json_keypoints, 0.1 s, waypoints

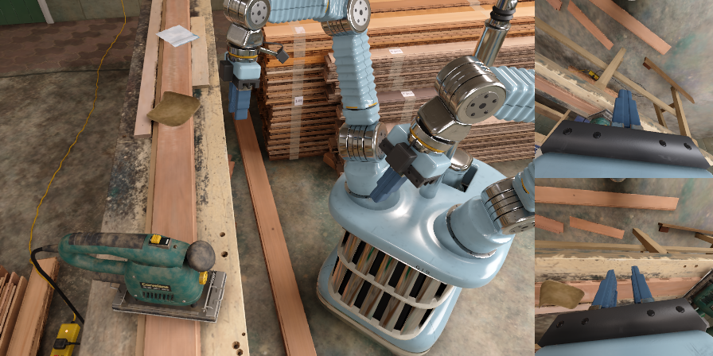R 358 -405 885, 23 1 -97, 47 87 12, 28. L 427 -21 915, 25 -28 -93, 38 91 -17, 0. Camera 913 102 1438, -55 -42 -72, -60 80 -1
{"right": {"points": [330.5, -405.7, 1002.0, 346.7, -425.9, 882.4, 369.5, -384.1, 888.0]}, "left": {"points": [397.1, 12.6, 1026.0, 431.2, -11.7, 913.1, 423.5, -29.8, 916.4]}}

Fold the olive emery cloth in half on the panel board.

{"right": {"points": [291.8, -481.3, 985.3, 314.8, -503.3, 867.2, 344.9, -467.1, 876.0]}, "left": {"points": [388.5, -61.3, 1005.9, 431.2, -102.2, 901.0, 420.4, -118.7, 905.0]}}
